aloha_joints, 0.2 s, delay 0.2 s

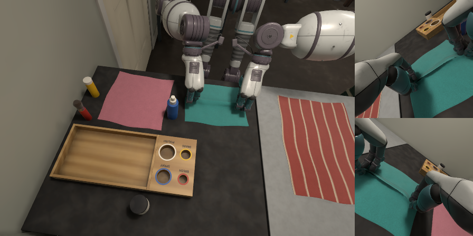R joints 11 17 -19 126 5 -77 17, 521 -117 22, 2 1 -100, 99 16 3, 0, tips 21 46 154, 30 63 155, 6 65 156. L joints 73 43 -100 126 12 -83 97, 503 70 21, 1 1 -100, -100 -5 -1, 8, tips 21 -47 153, 30 -78 154, 5 -71 154. Torso joints 524. Base. Camera 970 -109 625, -49 -7 -87, -21 98 4
[1.271, 0.751, -1.739, 2.195, 0.217, -1.455, 1.700, 0.06, 0.021, -0.047, 0.153, 0.030, -0.078, 0.154, 0.005, -0.071, 0.154, 0.195, 0.303, -0.327, 2.191, 0.080, -1.344, 0.304, 0.00, 0.021, 0.046, 0.154, 0.030, 0.063, 0.155, 0.006, 0.065, 0.156, 0.524, 0.000, 0.000, 0.000]

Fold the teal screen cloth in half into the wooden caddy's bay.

[1.270, 0.750, -1.741, 2.191, 0.214, -1.453, 1.701, 0.00, 0.021, -0.053, 0.153, 0.030, -0.078, 0.154, 0.006, -0.070, 0.154, 0.194, 0.302, -0.327, 2.186, 0.081, -1.344, 0.305, 0.00, 0.024, 0.076, 0.143, 0.029, 0.044, 0.146, 0.007, 0.052, 0.150, 0.523, 0.000, 0.000, 0.000]
